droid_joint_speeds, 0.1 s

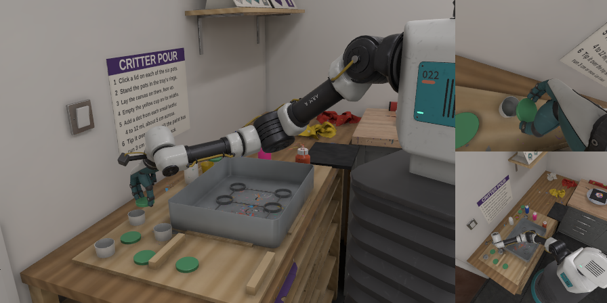R joints 7 51 73 15 -76 77, 368 -688 78, 0 0 -100, 9 -100 0, 51, tips 15 12 125, 24 78 125, 6 78 126, -10 40 59, -21 40 54. Torso joints 445. Base. Camera 762 333 568, -54 -78 -32, -81 58 -4

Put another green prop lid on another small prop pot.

[0.15, -0.01, 0.00, 0.11, 0.17, -0.56, 0.63, 0.000, 0.000, 0.000, 0.000, 0.000, 0.000, 0.000, 0.000, 0.000, 0.000, 0.000, 0.000, -0.004, 0.009, -0.007, 0.000, 0.000, 0.000, 0.00]
